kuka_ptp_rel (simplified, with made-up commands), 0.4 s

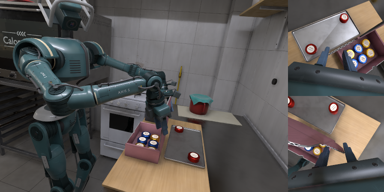R joints 71 32 -60 73 70 -85 -6, 616 -184 203, 26 21 -94, 65 -76 1, 42. L joints 68 34 -69 84 68 -61 7, 613 104 173, 43 -38 -82, -65 -76 1, 39. Torso joints 496. Base. Camera 672 -794 529, -22 93 -31, 96 26 10

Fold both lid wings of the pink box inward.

R: PTP_REL {A1 -1.88, A2 1.57, A3 -0.26, A4 9.13, A5 -5.94, A6 -1.74, A7 20.93}
R: GRIP(31.9)
L: PTP_REL {A1 -0.94, A2 -0.52, A3 -1.23, A4 8.02, A5 -13.28, A6 -5.87, A7 24.72}
L: GRIP(29.2)
